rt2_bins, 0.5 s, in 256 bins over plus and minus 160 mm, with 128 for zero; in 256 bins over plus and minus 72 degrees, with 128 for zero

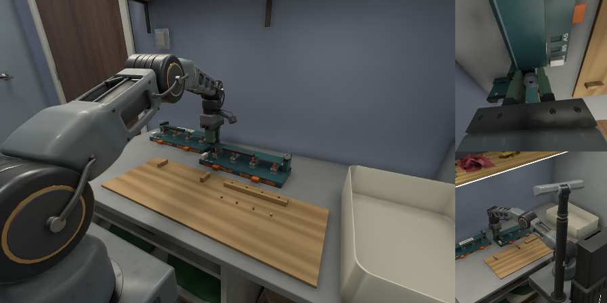R 674 121 87, 0 0 -100, -100 3 0, 24. Base. Camera 11 -287 377, 81 42 -41, 46 -89 1

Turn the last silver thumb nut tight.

0 128 128 128 128 128 24 150 128 128 128
